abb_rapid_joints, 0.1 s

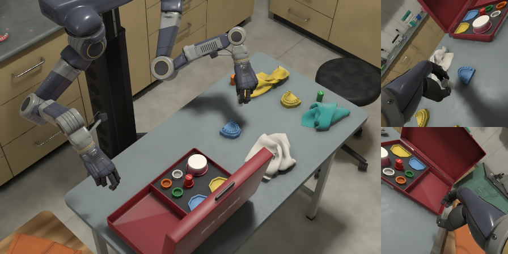R joints 98 51 -67 106 60 -81 -9, 403 -449 972, 0 1 -100, 100 0 0, 38, tips 15 20 124, 24 74 125, 6 73 125, -10 40 66, -22 39 60. L joints -51 45 78 111 -12 -100 -65, 465 173 931, 0 0 -100, -87 49 0, 19, tips 15 -30 124, 24 -64 125, 6 -64 125, -10 -43 56, -22 -42 51. Torso joints 605. Base. Camera 1280 -1025 2353, -45 50 -74, 74 67 0
T_ROB_R: MoveAbsJ [98.5,50.6,-66.7,105.8,59.9,-81.1,-9.3], vmax, fine, tool0;
T_ROB_R: g_MoveTo 38.2;
T_ROB_R: Set_thumb [15.0,20.1,124.4];
T_ROB_R: Set_index [23.9,73.6,124.9];
T_ROB_R: Set_middle [5.9,73.1,125.1];
T_ROB_R: Set_ring [-10.0,40.3,66.3];
T_ROB_R: Set_little [-21.8,38.7,59.7];
T_ROB_L: MoveAbsJ [-50.9,45.0,78.4,111.1,-12.4,-100.3,-65.5], vmax, fine, tool0;
T_ROB_L: g_MoveTo 19.2;
T_ROB_L: Set_thumb [15.0,-29.9,123.9];
T_ROB_L: Set_index [24.2,-64.1,125.4];
T_ROB_L: Set_middle [6.4,-64.0,124.6];
T_ROB_L: Set_ring [-10.0,-42.9,56.2];
T_ROB_L: Set_little [-22.0,-42.0,50.8];
Set_torso [605.1];
Set_base [0.0,0.0,0.0];

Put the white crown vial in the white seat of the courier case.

T_ROB_R: g_MoveTo 38.3;
T_ROB_R: Set_thumb [15.1,20.1,124.4];
T_ROB_R: Set_middle [5.9,72.6,125.0];
T_ROB_R: Set_ring [-10.0,40.3,66.4];
T_ROB_R: Set_little [-21.6,38.6,59.7];
T_ROB_L: MoveAbsJ [-56.5,46.1,77.8,111.3,-13.6,-99.5,-63.8], vmax, fine, tool0;
T_ROB_L: g_MoveTo 4.2;
T_ROB_L: Set_thumb [15.9,-36.1,122.9];
T_ROB_L: Set_index [23.0,-59.5,124.3];
T_ROB_L: Set_middle [6.1,-61.3,123.5];
T_ROB_L: Set_ring [-10.2,-42.9,55.8];
T_ROB_L: Set_little [-21.5,-41.6,51.1];
Set_base [0.1,0.0,0.0];
